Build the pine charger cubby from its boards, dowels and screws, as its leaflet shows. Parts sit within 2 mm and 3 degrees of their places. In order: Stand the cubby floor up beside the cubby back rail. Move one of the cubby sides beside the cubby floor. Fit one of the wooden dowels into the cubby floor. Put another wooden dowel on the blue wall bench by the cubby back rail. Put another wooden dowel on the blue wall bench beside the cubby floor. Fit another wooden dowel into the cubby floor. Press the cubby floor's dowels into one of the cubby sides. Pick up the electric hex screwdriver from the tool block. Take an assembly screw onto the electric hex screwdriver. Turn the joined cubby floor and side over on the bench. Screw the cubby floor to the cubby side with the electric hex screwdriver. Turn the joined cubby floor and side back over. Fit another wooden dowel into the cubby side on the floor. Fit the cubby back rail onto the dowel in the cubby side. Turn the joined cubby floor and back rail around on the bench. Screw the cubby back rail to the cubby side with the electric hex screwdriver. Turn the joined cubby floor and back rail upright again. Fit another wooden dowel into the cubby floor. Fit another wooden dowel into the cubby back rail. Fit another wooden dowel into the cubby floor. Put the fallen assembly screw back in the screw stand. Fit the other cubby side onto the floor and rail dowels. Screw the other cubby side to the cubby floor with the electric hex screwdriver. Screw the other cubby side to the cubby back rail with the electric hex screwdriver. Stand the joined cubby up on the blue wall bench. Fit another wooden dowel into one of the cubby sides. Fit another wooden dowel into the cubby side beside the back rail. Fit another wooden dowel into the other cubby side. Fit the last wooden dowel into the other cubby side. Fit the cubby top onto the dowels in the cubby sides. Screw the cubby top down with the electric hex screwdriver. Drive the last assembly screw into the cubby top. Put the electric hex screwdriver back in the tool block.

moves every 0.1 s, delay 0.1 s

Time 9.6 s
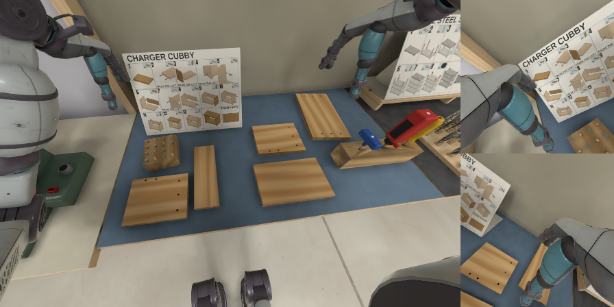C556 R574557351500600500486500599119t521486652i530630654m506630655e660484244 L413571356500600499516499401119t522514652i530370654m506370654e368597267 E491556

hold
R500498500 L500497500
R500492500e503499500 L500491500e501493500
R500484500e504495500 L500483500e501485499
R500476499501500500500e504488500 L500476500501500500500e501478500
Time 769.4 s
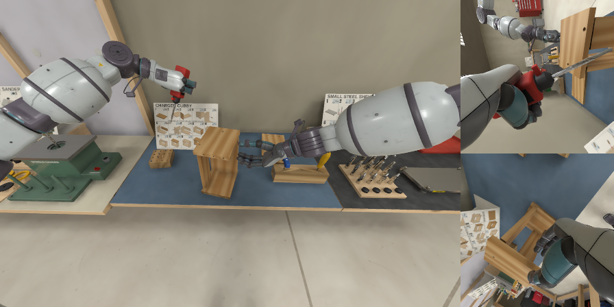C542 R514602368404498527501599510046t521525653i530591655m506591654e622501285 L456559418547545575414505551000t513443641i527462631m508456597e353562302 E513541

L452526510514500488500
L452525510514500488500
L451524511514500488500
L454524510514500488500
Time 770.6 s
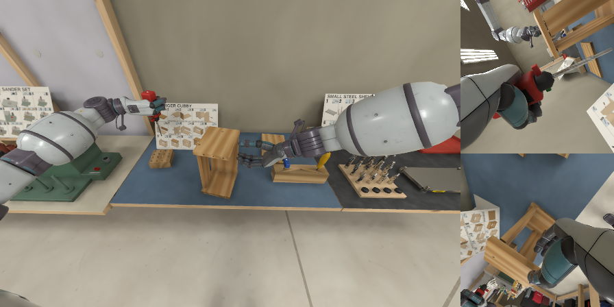C542 R514602368404498527501599510046t521525653i530591655m506591654e622501285 L423574425555502583417512554000t513443641i527462631m508456597e349582287 E513541

L501500500
hold
hold
hold
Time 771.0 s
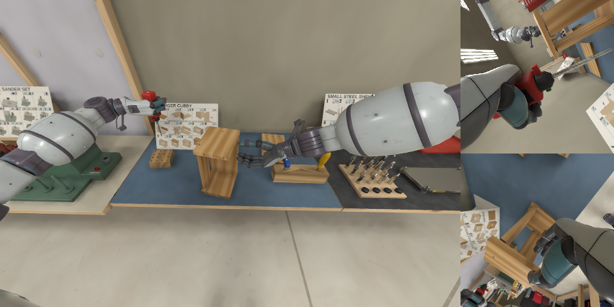C542 R514602368404498527501599510046t521525653i530591655m506591654e622501285 L423574426555502583417512555000t513443641i527462631m508456597e349583288 E513541

R504495493504501494500t500504500i500496500m500497500
R509489486508502487500t500505500i500494500m500495500e493466487
R512485481510503484500t500505500
R510486482510503484500t500505500i500494500m500495500
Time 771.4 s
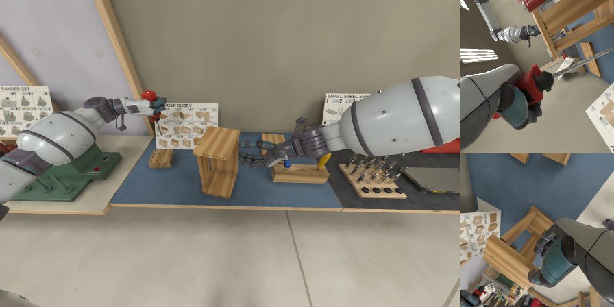C542 R515600366404505529509598515040t521527653i530588655m506589654e621495282 L423574425555503583417512555000t513443641i527462631m508456597e349582287 E513541

R507489487508502488500t500504500i500494500m500495500
R505492493506502492500t500504500i500494500m500495500
R504497494503501493500t500504500i500494500m500495500e500491493
R504497494503501494500t500504500i500494500m500495500e503495493
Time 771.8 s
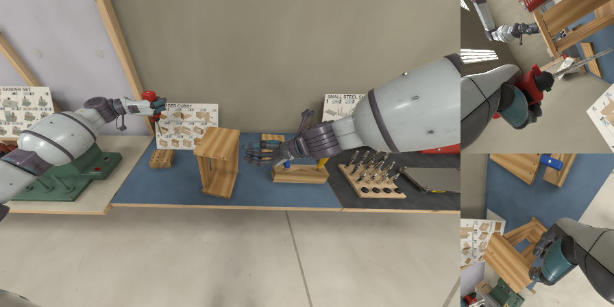C542 R519596361407518533527593526029t522532653i530580655m506582654e621485277 L424574426555502583417512555000t513443641i527462631m508456597e349583288 E513541

R504496491503500493500t500505500i500494500m500495500e506495491
R505493489505501491500t500505500i500494500m500495500e511500489
R506490487507501488500t500505500i500494500m500495500e515503486
R507488487509501485500t500505500i500494500m500495500e517505485
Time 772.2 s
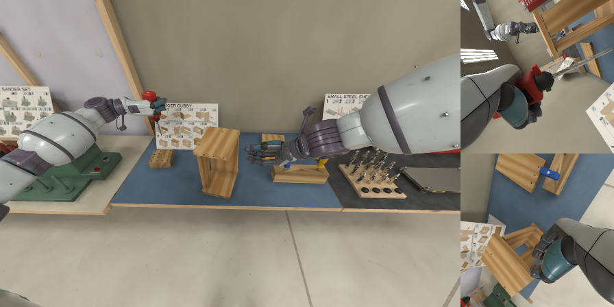C542 R521595358410525535536588530017t522538653i530573655m506577655e623484273 L424574426555502583417512555000t513443641i527462631m508456597e349583288 E513541

R506489488509500483500t500505500i500493500m500495500e511503489
R503488493509499483500t500505500m500495500e504499494
R500490497508497483500t499505500m500495500e497496500
R497491502508495483500t499505500m500495500e492493504
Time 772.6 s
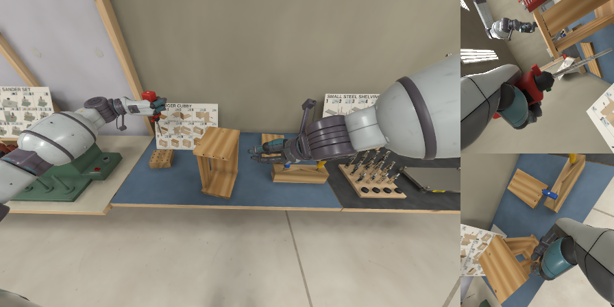C542 R524591353418541539555573539004t522544653i530566655m506570655e628484268 L423574426555502583417512555000t513443641i527462631m508456597e349583288 E513541

R494491506507494483500t500505500m500495500e487490508
R492495510505492484500t500502500i500499500m500499500e483492512
R489495516503491484500t501510496i499493497m500497498e480492515
R487497520502489485500t503523491i499484493m500493496e476494518
